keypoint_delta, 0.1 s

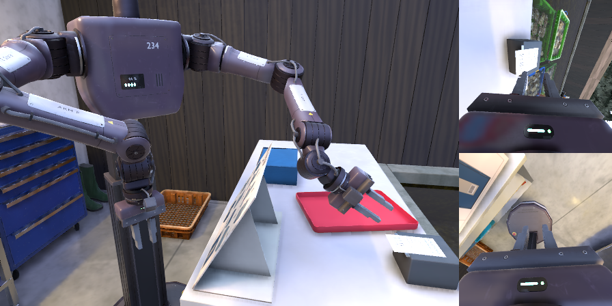R -224 451 657, 2 100 2, -78 3 -63, 28. L 377 381 664, 82 55 -18, 54 -84 -12, 33. Base. Camera 1342, -1 31 95, 100 2 0

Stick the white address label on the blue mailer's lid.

R500500500503500502496501496 L505529502498505495496504496 B500500500
